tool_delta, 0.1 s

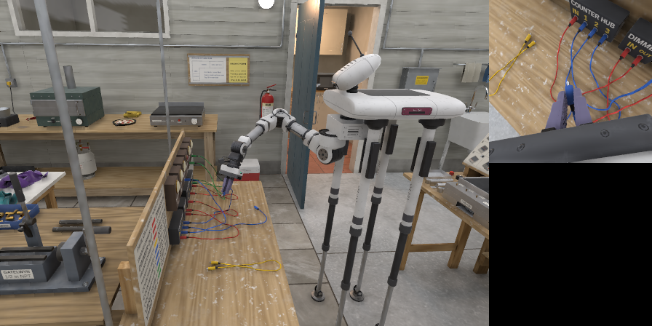R -85 681 1317, -29 86 -42, -81 1 59, 12. Base. Camera 889, 0 37 93, 100 -1 0

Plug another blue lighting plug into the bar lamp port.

R523508500484505525488
